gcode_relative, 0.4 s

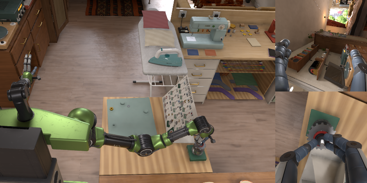R 252 -911 895, 0 0 -100, -47 88 0, 14, tips 0 -16 146, 12 14 146, -12 16 147. L 642 220 1121, 95 0 32, 32 0 -95, 126, tips 0 75 145, 12 -74 147, -12 -74 147. Base. Camera -622 -440 2203, 70 -3 -71, 3 -100 7

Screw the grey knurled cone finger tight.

T1 G91 G1 X1.0 Y1.0 Z-0.4 A0.1 B0.0 C44.7 S14.2
T1 M100 (thumb) 0.0 2.3 -0.2
T1 M100 (index) 0.0 -0.7 0.5
T1 M100 (middle) 0.0 -2.4 -0.5
